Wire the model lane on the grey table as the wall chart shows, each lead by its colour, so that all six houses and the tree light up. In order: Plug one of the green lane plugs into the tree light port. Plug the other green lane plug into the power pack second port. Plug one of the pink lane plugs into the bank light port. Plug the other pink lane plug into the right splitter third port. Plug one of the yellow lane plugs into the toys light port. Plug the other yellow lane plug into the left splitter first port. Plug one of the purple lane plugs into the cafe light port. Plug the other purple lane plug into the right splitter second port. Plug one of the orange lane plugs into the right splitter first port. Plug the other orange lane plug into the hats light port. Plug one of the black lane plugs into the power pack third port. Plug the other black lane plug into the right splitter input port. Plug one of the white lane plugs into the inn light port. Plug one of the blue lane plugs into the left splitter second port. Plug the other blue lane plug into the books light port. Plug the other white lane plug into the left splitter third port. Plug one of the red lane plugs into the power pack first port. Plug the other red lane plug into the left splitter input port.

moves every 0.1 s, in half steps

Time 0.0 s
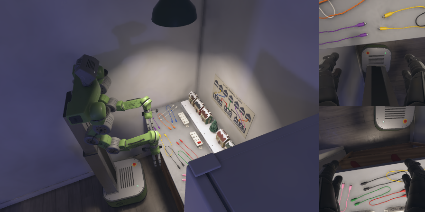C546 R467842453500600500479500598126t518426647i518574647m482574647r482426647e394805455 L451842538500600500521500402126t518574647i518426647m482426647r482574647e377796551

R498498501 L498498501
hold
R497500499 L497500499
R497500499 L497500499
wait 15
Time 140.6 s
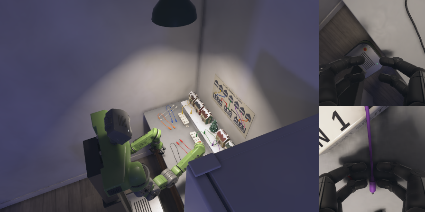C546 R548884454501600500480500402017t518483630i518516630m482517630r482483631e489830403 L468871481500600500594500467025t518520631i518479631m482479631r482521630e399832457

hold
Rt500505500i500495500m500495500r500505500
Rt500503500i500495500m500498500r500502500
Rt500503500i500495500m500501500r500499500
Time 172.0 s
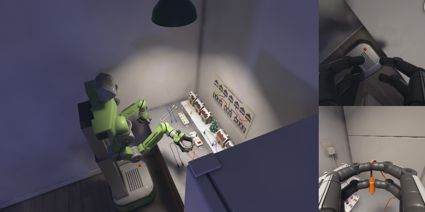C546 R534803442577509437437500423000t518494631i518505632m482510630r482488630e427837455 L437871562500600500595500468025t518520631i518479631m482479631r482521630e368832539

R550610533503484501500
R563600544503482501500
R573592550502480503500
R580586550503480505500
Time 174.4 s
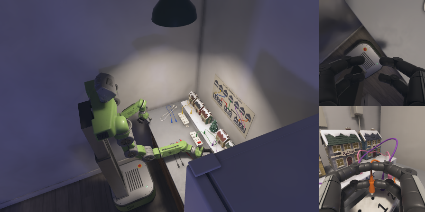C546 R578861458591504459459500409000t518494632i518505632m482510630r482488630e449845461 L437871562500600500595500468025t518520631i518479631m482479631r482521630e368832539

R496518500
R497520499
R497520499
R496524500499500503500
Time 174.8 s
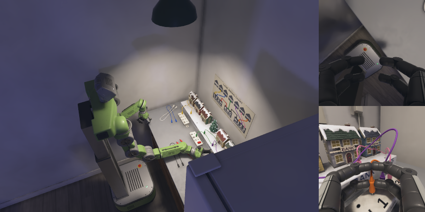C546 R578865458591502459459500409000t518494632i518505632m482510630r482489630e449846461 L437871562500600500595500468025t518520631i518479631m482479631r482521630e368832539

R494530501501500506500
R496538500502500508500
R496544500503500510500
R495540499504500511500
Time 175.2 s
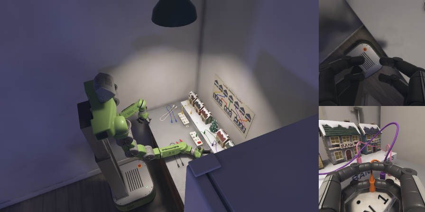C546 R578867458591506459459500409000t518494632i518505632m482511630r482489630e450845461 L436870562500600500595500468025t518520631i518479631m482479631r482521630e368832539

hold
R495540499502500508500r500528478
R496538500
R495524499
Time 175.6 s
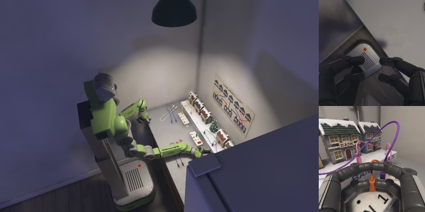C546 R578867458591508459459500409000t518494632i518505632m482511630r482489630e450845461 L436871562500600500595500468025t518520631i518479631m482479631r482521630e368832539

R495512499
R496510500
hold
hold
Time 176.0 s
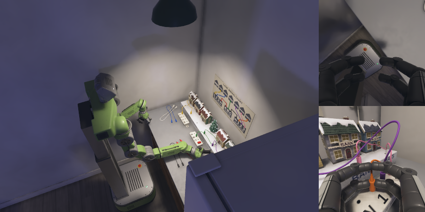C546 R578867458591509459459500409000t518494632i518505632m482511630r482489630e449845461 L437871562500600500595500468025t518520631i518479631m482479631r482521630e368832539

R496504500
R498500501500500500500t500513488i500478481m500479484r500521485
R498498501t500499496i500497493m500494495r500506495
R495498503t500489499i500511498m500506500r500494500
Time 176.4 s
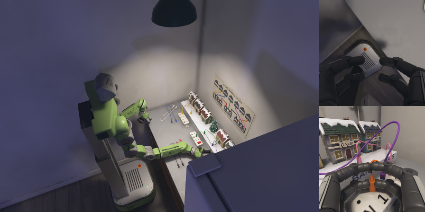C546 R578866458591509459459500409000t518493631i518505631m482511630r482489630e449845461 L437871562500600500595500468025t518520631i518479631m482479631r482521630e368832539

R485492506t500487500i500514499m500508500r500492500
R474480511i500514501m500508500r500491501
R463452512501502502500t500496501i500506501m500505501r500495501
R459428510504506507500m500501501r500499501
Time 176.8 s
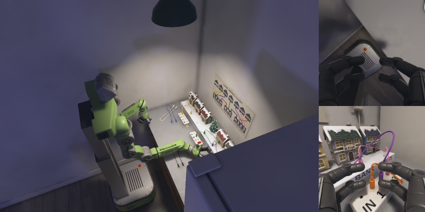C546 R572860461590511459459500409023t518481631i518519630m482519630r482481630e444846461 L437871562500600500595501468025t518520631i518479631m482479631r482521630e368832539

R464416498507512517500r500501500
R471420487513516527500t500501499m500499500
R476442479522518538500
R476466470527518547500
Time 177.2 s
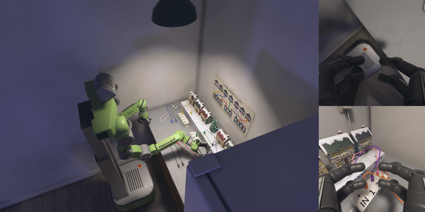C546 R566847457580535452449500414022t518481630i518519631m482519631r482481630e444840461 L437871562500600500595500468025t518520631i518479631m482479631r482521630e368832539

R472484461532512555500
R469498455538504561500
R462510451541494566500
R458520448540482569500
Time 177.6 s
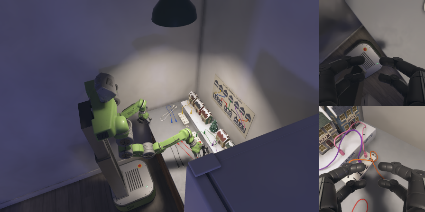C546 R558849448555577467449499414021t518481630i518519631m482519631r482481630e452830458 L437871562500600500595500468025t518520631i518479631m482479631r482521630e368832539

R454526446535466568500
R453532447528454564500
R450538450519444561500
R452544454512438553500
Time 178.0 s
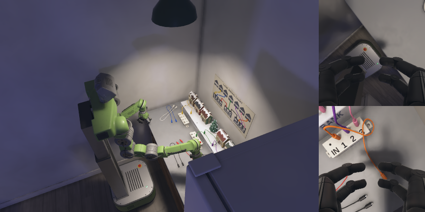C546 R548857439520598495484499401021t518481630i518519631m482519631r482481630e461819449 L437871562500600500595500468025t518520631i518479631m482479631r482521630e368832538

R454558462506438543500
R461568469502444531500
R474562483499462519500
R487544494498480508500
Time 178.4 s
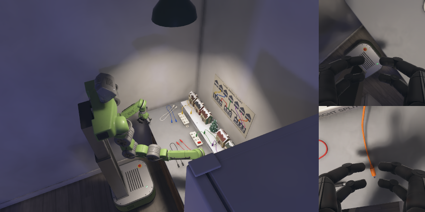C546 R541871433500600501518500402021t518481630i518519631m482519631r482481630e465816445 L437871562500600500595500468025t518520631i518479631m482479631r482521630e368832539

R495524499498492501500
hold
hold
hold
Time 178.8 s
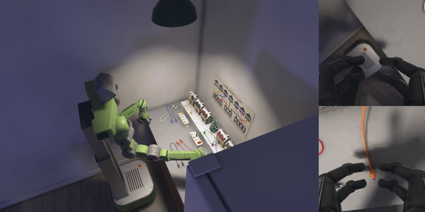C546 R540873433500600500520500402021t518481630i518519631m482519631r482481630e464817445 L437871562500600500595500468025t518520631i518479631m482479631r482521630e368832539

R496514500500502500500i500498499m500498499r500502499
R494532501500504500500t500503498i500494497m500493497r500506497
R497540502t500501500i500498499m500498499r500502499
R498536501t500504499i500494498m500494498r500506498
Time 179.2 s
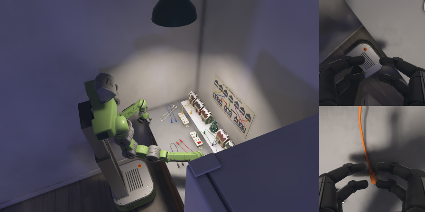C546 R540879433500600500519500402016t518483629i518515629m482515629r482485629e464820445 L437871562500600500595500468025t518520631i518479631m482479631r482521630e368832539

R498530501t500500502i500502502m500502502r500498502
R497522499
R497514499
R498506501t500499500
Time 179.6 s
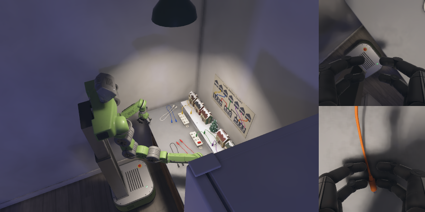C546 R540884433500600500519500402017t518483631i518517631m482516631r482484630e464822445 L437871562500600500595500468025t518520631i518479631m482479631r482521630e368832539

R498502501m500501500
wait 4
Rm500501500
R497500502
hold
hold
R497500499
hold
Rt500505500i500495500m500495500r500505500
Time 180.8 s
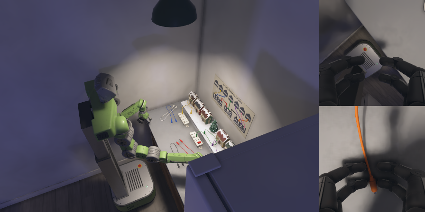C546 R540884433500600500519500402018t518483631i518517631m482517630r482483630e463822445 L437871562500600500595500468025t518520631i518479631m482479631r482521630e368832539

hold
Ri500495500m500495500r500505500
Rt500503500i500495500m500498500r500505500
Rt500503500i500495500m500501500r500499500
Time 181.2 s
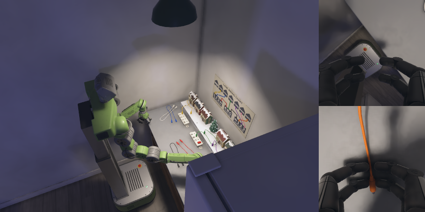C546 R540884433500600500519500402007t518488631i518511631m482514631r482487631e463822445 L437871562500600500595500468025t518520631i518479631m482479631r482521630e368832539

R498500501t500503500i500495500r500499500
Rt500504500i500495500
Rt500504500i500495500
Rt500504500i500495500
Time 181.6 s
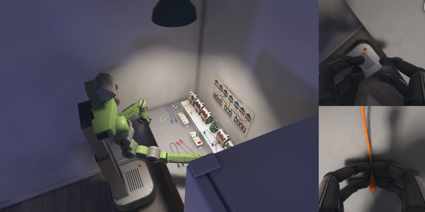C546 R540884433500600500519500402000t518491631i518507631m482515631r482487631e463822445 L437871562500600500595500468025t518520631i518479631m482479631r482521630e368832539

Rt500504500i500494500
Rt500507495i500488492m500489494r500512494
Rt500515488i500478482m500478486r500522485
Rt500520483i500471473m500472479r500528478
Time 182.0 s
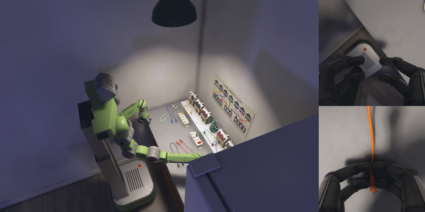C546 R540884433500600500519500402000t518493630i518505631m482512629r482489629e463822445 L437871562500600500595500468025t518520631i518479631m482479631r482521630e368832539

Ri500472475
Rt501517487i500474478
Rm500473481r500526481
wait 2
Rr500527480
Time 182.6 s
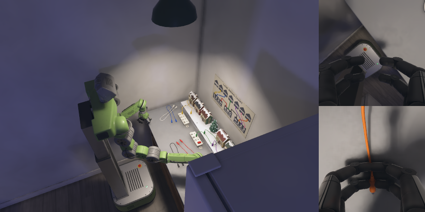C546 R540884433500600500519500402000t519495629i518504629m482511629r482490629e463822445 L437871562500600500595500468025t518520631i518479631m482479631r482521630e368832539

hold
hold
Re502484499 Le500502500
Rm500473480
hold
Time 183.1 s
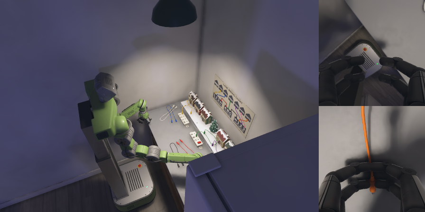C546 R540884433500600500519500402000t519495629i518504629m482512629r482490629e464820445 L437871562500600500595500468025t518520631i518479631m482479631r482521630e368832539

R498498501
R498482501
R500462500500502500500
R503432498500506500500
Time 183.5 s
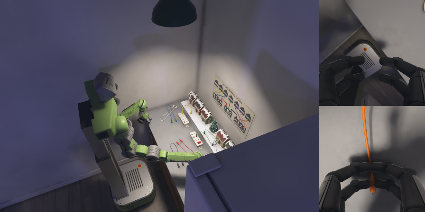C546 R540879433500600500517500402000t519495630i518504629m482511629r482490629e463819445 L437871562500600500595501468025t518520631i518479631m482479631r482521630e368832539

R510406497499514498500
R532392495500528493500
R556392493501544486500i500473477
R579408488498556473500
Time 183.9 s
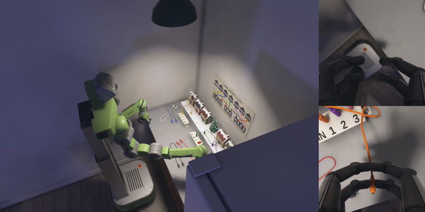C546 R549857432509600499492500400000t519495630i518504630m482511629r482490629e468811444 L437871562500600500595500468025t518520631i518479631m482479631r482521630e368832539

R597430487494562462500
R602444489484560449500
R602448491475556438500
R596454494467544431500
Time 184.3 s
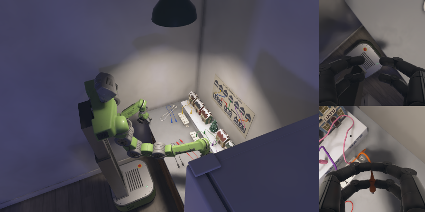C546 R573845428540588476451499413000t519494630i518504630m482511629r482490629e474813447 L437871562500600500595501468025t518520631i518479631m482479631r482521630e368832539

R594460498459532429500t499518485
R588474504456510429500
R583484507457488430500i500472476
R568498509466470439500
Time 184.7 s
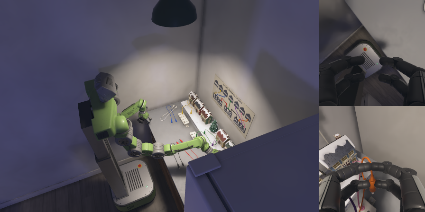C546 R592839428574550455448500415000t518494631i518504630m482511629r482490629e472824454 L437871562500600500595500468025t518520631i518479631m482479631r482521630e368832539

R553506511475458450500t500519484
R535510508482460462500m500473480
R522510506489466474500
R514510504493474481500r500528479
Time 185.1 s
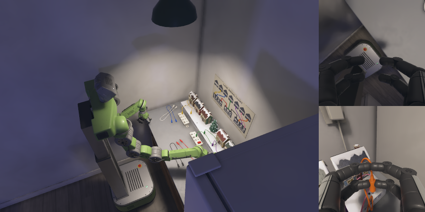C546 R601840430592526472471500404000t518494631i518504630m482511629r482490629e466832451 L437871562500600500595500468025t518520631i518479631m482479631r482521630e368832538

R509510504495478484500
R509510504497482488500
R508506502497484490500
R512506500498486492500
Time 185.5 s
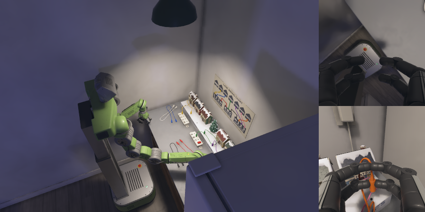C546 R603842431597518484483500401000t518494631i518504630m482511629r482490630e465833448 L437871562500600500595500468025t518520631i518479631m482479631r482521630e368832539

R509504499498488492500t500520483m500472479
R501502497499492491500
R498502497500490493500
R501504502500484493500
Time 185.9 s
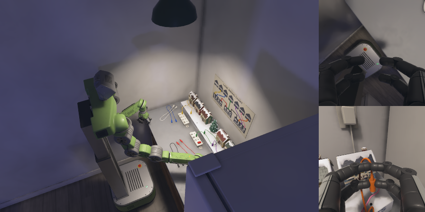C546 R605842430599512488488500401000t518494631i518504630m482511629r482490630e467822447 L437870562499600500595501468025t518520631i518479631m482479631r482521630e367831538

R501514506500480493500e527440482 Le503512501
R502526511501478495500e513510483
R507524508501478495500e513528483
R509516504500482493500i500472475
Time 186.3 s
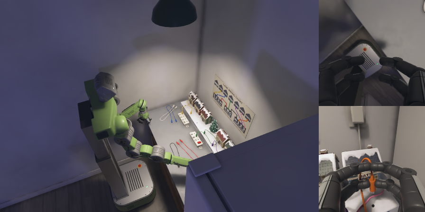C546 R607847432600507503503500400000t518494631i518504630m482511629r482490630e472817443 L437871562500600500595500468025t518520631i518479631m482479631r482521630e368833539

R505528501500484493500
R503524501500488493500e515528486
R500522500500492496500e507530491 Le500494500
R498514501
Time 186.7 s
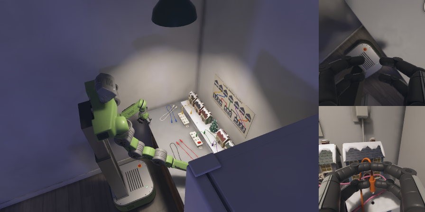C546 R608852432599503510510500401000t518494631i518504630m482511630r482490630e474823440 L437871562499600500595501468025t518520631i518479631m482479631r482521630e368833539

hold
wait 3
R498498501
hold
hold
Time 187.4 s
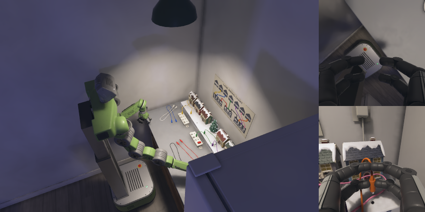C546 R608853432599503510510500401000t518494631i518504630m482511630r482490630e475823440 L437871562500600500595501468025t518520631i518479631m482479631r482521630e368832538

R489500502503500501500
R482502501504500500500
R477506500504500500500
R478504499504500500500
